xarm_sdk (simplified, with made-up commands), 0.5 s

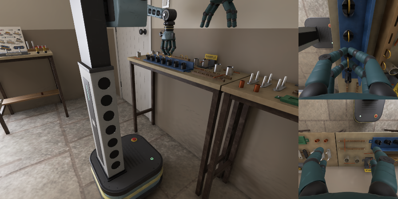R 356 -315 1070, 0 0 -100, 0 100 0, 112, tips 19 -66 131, 19 66 131, -19 66 131, -19 -66 131. L 385 33 905, 0 0 -100, 100 -1 0, 0, tips 19 6 131, 19 -8 132, -19 -6 131, -19 6 131. Base. Camera -314 -755 1063, 51 74 -43, 82 -57 -1
right.set_servo_cartesian([355.5, -314.7, 1070.5, 179.9, -0.1, -180.0])
right.set_gripper_position(850)
right.move_thumb(18.6, -65.8, 131.2)
right.move_index(18.6, 65.7, 131.2)
right.move_middle(-18.6, 65.7, 131.2)
right.move_ring(-18.6, -65.7, 131.2)
left.set_servo_cartesian([384.8, 32.8, 905.5, 179.8, 0.0, 89.4])
left.set_gripper_position(0)
left.move_thumb(18.5, 5.8, 131.1)
left.move_index(18.6, -7.6, 131.6)
left.move_middle(-18.6, -6.3, 130.9)
left.move_ring(-18.6, 6.2, 130.9)
base.move(0.0, 0.0, 0.0)

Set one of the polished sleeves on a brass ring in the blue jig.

right.set_servo_cartesian([355.6, -314.7, 1070.5, 179.9, -0.1, -180.0])
left.set_servo_cartesian([385.3, 32.8, 886.5, 179.8, 0.0, 89.4])
left.move_thumb(18.5, 4.6, 131.0)
left.move_index(18.6, -4.7, 130.6)
left.move_middle(-18.6, -6.0, 130.0)
left.move_ring(-18.6, 6.5, 130.3)
base.move(0.0, -0.2, 0.0)
